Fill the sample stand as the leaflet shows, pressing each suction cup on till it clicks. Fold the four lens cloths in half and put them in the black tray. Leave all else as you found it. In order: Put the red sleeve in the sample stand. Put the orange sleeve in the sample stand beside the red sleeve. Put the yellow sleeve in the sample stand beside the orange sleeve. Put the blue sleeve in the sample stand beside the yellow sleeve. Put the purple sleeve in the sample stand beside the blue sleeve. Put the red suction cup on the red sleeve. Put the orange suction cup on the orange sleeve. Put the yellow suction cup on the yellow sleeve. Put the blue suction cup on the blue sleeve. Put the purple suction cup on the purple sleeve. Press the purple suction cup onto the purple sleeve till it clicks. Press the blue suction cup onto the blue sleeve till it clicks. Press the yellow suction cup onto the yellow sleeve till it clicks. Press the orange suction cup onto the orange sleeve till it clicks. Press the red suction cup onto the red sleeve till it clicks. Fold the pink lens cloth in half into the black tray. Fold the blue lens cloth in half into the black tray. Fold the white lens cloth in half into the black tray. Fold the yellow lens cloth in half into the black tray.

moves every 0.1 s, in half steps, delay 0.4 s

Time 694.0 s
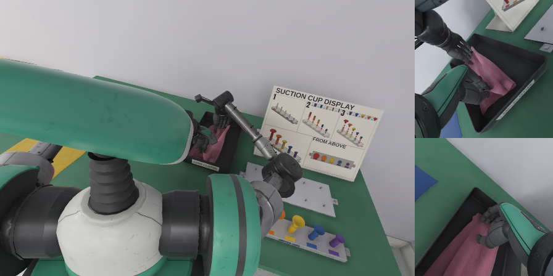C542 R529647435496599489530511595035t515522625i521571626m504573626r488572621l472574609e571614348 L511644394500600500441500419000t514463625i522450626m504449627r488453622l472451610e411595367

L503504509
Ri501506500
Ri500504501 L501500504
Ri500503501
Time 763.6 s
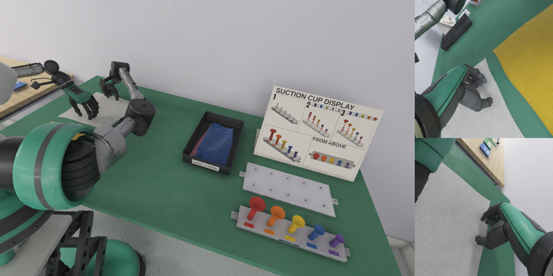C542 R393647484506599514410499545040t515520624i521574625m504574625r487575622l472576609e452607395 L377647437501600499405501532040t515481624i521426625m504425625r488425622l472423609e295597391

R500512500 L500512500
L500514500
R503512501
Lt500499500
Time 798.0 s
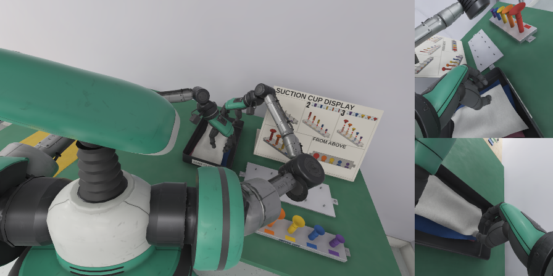C542 R542632432504599514410498544030t515524624i521569625m504569625r488570621l473572610e578604339 L527632386499600500405499530030t515476624i521431625m504431625r487430621l472428609e426587368

R470468506 L467470509e472484504
R458476508 L457478511
R451484511 L448484514
R443490514e481494526 L442490516
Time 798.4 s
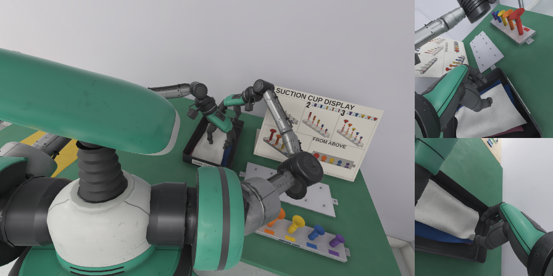C542 R539627433505599515410498544040t515520624i521574625m504574625r488575621l472577609e578603340 L524627387500600500405500530040t515481624i521426625m504425625r487425621l472423609e424585368

R441490514 L440490517
R441490512 L440492515
R441490512 L441490512e451494500
R443490514 L443492514e453494498
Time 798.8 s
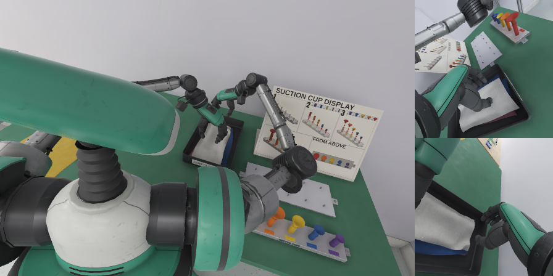C542 R530623435505599515410498544040t515520624i521574625m504574625r488575621l472577609e575602345 L515623390500600500405500530040t515481624i521426625m504425625r487425621l472423609e417583370

R447492512 L445492513e457500498
R461494510 L459496510e470500498
R475494507 L473496507e480500498
R488496502 Le493496498
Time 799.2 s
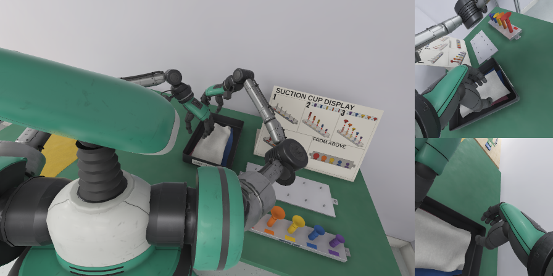C542 R518621438505599515410498544040t515520624i521574625m504574625r488575621l472577609e570601351 L503621393501600500405500530040t515481624i521426625m504425625r487425621l472423609e406583370

L497500499
hold
hold
hold
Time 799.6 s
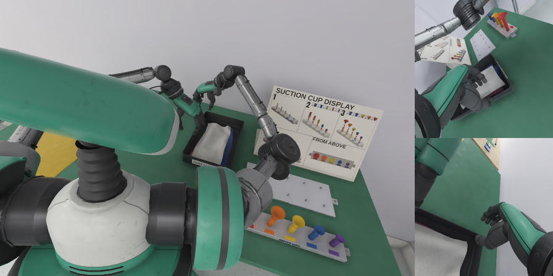C542 R510620440505599515410498544040t515520624i521574625m504574625r488575621l472577609e565601355 L495620396501600500405500530040t515481624i521426625m504425625r487425621l472423609e398583370

L500498500
hold
hold
hold
B499501500
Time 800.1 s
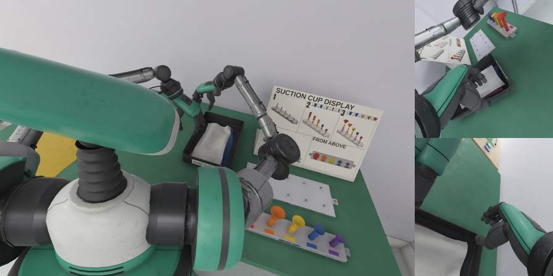C542 R510620440505599515410498544040t515520624i521574625m504574625r488575621l472577609e565601355 L495620395500600500405500530040t515481624i521426625m504425625r487425621l472423609e398583370

B498506500
B495513500
B493520500
B490526500
B488533500
B486539500
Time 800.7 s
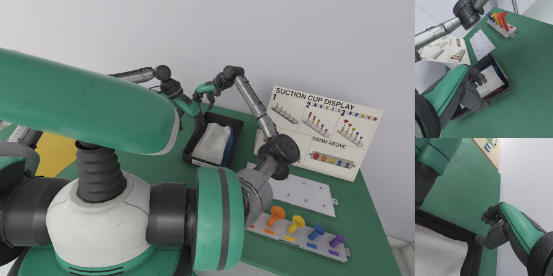C542 R510620440504599515410498544040t515520624i521574625m504574625r488575621l472577609e564601354 L495620395500600500405500530040t515481624i521426625m504425625r487425621l472423609e397582369

B484545500
B482549500
B480553500
B479556500
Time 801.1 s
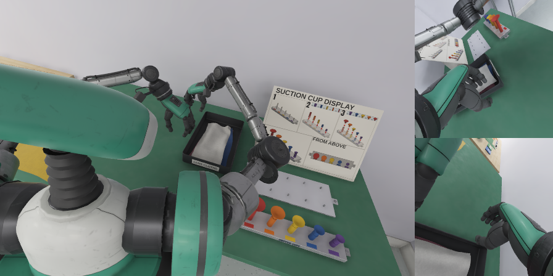C542 R499620436504599515410498544040t515520624i521574625m504574625r488575621l472577609e554601350 L484620391500600500405500530040t515481624i521426625m504425625r487425621l472423609e387582365

B478560499
B478561500
B477562500
B477562500
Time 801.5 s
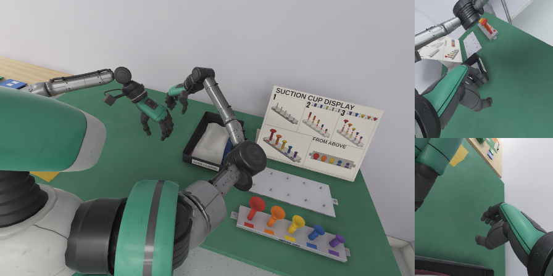C542 R480620428505599515410498544040t515520624i521574625m504574625r488575621l472577609e535601343 L464620383500600500405500530040t515481624i521426625m504425625r487425621l472423609e368582358

B478561499
B479559500
B479557500
B480554500
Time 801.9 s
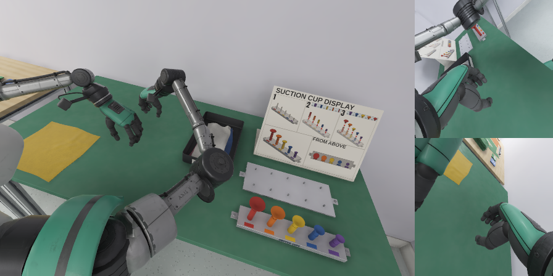C542 R455620419505599515410498544040t515520624i521574625m504574625r488575621l472577609e510601333 L439620374500600500405500530040t515481624i521426625m504425625r487425621l472423609e343582348

B481550500
B483546500
B485540500
B488534500
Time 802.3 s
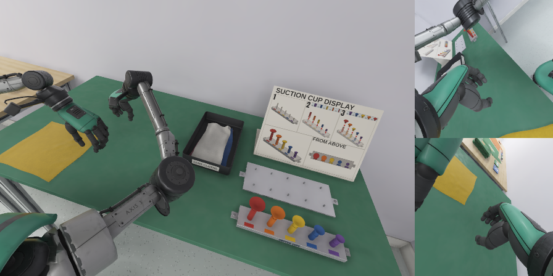C542 R430620409505599515410498544040t515520624i521574625m504574625r488575621l472577609e485601324 L415620364500600500405500530040t515481624i521426625m504425625r487425621l472423609e318582339

B490528500
B492521500
B495514500
B498507500
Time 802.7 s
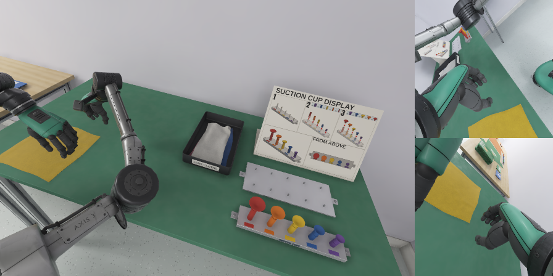C542 R411620401505599515410498544040t515520624i521574625m504574625r488575621l472577609e466601316 L396620356500600500405500530040t515481624i521426625m504425625r487425621l472423609e299582331

hold
hold
hold
hold
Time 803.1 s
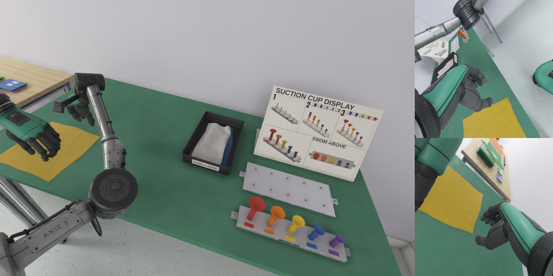C542 R402620398505599515410498544040t515520624i521574625m504574625r488575621l472577609e457601312 L386620353500600500405500530040t515481624i521426625m504425625r487425621l472423609e290582327

hold
hold
hold
R492502503 L492502503
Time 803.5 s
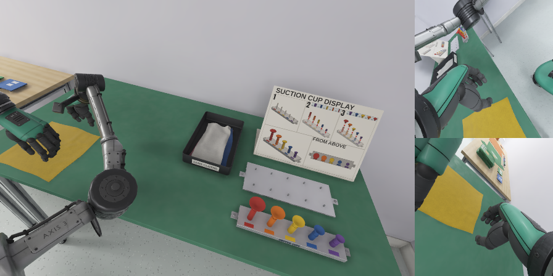C542 R402620398505599515410498544040t515520624i521574625m504574625r488575621l472577609e457601312 L386620353500600500405500530040t515481624i521426625m504425625r487425621l472423609e290582327

R482506509 L481506507
R465514516 L465514516
R455522522 L453520523
R446526527 L445524526500502500500
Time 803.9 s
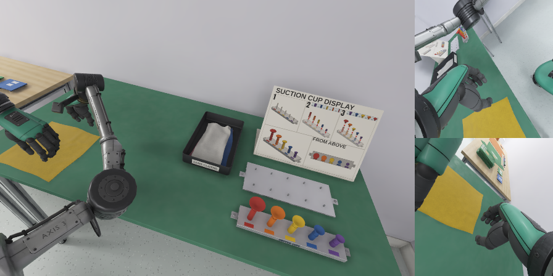C542 R402620398505599515410498544040t515520624i521574625m504574625r488575621l472577609e456601312 L386620353500600500405500530040t515481624i521426625m504425625r487425621l472423609e290582327

R444524528 L444526526
R444524528499500498500 L442526527e466512493
R444526526 L442526527e468510492
R444526526 L444524526e469512492
